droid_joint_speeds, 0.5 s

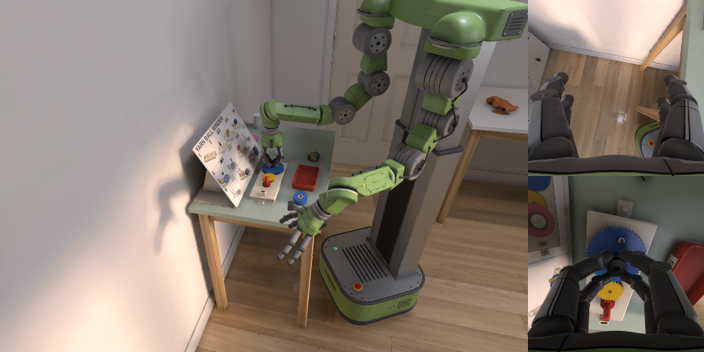R joints 5 -13 47 70 48 -131 -119, 470 -227 62, -1 0 -100, -95 31 1, 6, tips 18 -11 147, 18 11 147, -18 12 148, -18 -10 147. L joints 22 -19 58 65 51 -90 74, 578 288 124, 56 -21 -80, -34 -94 0, 126, tips 18 74 147, 18 -74 147, -18 -74 147, -18 74 147. Torso joints 753. Base. Camera 811 953 902, -20 -78 -60, -96 27 -3

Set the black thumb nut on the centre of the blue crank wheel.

[0.00, -0.13, 0.29, -0.25, -0.10, 0.16, 1.87, 0.97, 0.000, 0.000, 0.000, 0.000, 0.000, -0.002, 0.000, -0.005, -0.002, 0.000, 0.000, 0.000, 0.00, 0.00, 0.00, 0.00, 0.00, 0.00, 0.00, 0.00, 0.000, 0.000, 0.000, 0.000, 0.000, 0.000, 0.000, 0.000, 0.000, 0.000, 0.000, 0.000, 0.000, 0.000, 0.000, 0.000]
